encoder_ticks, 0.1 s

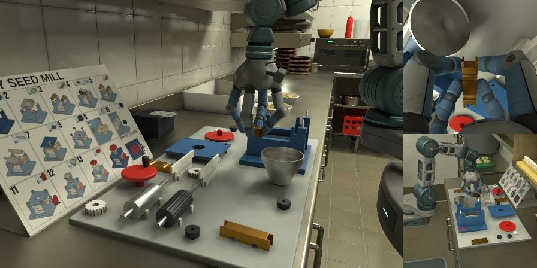R joints 51 -75 2 114 0 63 30, 457 -3 989, 1 1 -100, 99 -11 1, 30, tips 0 -24 156, 25 0 157, 0 25 157, -25 0 157. Torso joints 572. Base. Camera 308 717 1199, 35 -89 -30, -93 -37 1
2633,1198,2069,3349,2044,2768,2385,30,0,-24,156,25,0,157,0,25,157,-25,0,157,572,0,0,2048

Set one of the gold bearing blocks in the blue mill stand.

2692,1192,2003,3361,2048,2827,2099,16,0,-12,151,4,0,146,0,5,147,-4,0,146,572,0,0,2048
